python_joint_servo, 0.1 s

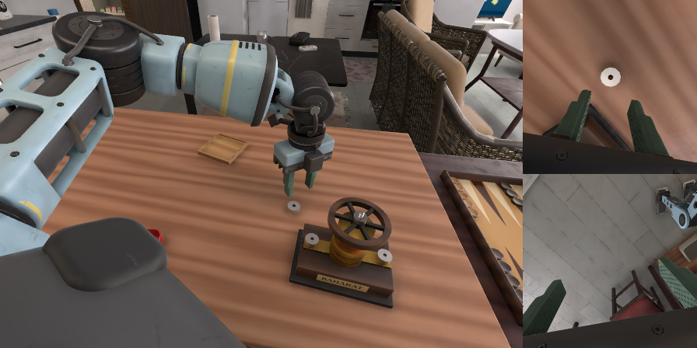R joints 137 35 55 132 63 98 7, 14 -526 1053, 0 0 -100, 0 100 0, 110. L joints 135 41 -114 95 -79 75 116, 549 242 892, 1 -1 -100, 91 -40 1, 44. Torso joints 378. Base. Head 40 42. Camera 189 54 1287, 57 47 -67, 64 -77 0
right.servo_j([2.394, 0.606, 0.956, 2.296, 1.092, 1.705, 0.126])
right.gripper.move(0.110)
left.servo_j([2.359, 0.722, -1.997, 1.653, -1.376, 1.311, 2.016])
left.gripper.move(0.044)
torso.move(0.378)
base.move(0.000, 0.000, 0.000)
head.move(0.692, 0.734)

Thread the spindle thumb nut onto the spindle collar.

right.servo_j([2.394, 0.607, 0.956, 2.296, 1.093, 1.704, 0.125])
left.servo_j([2.302, 0.723, -2.019, 1.636, -1.426, 1.257, 2.059])
head.move(0.690, 0.734)
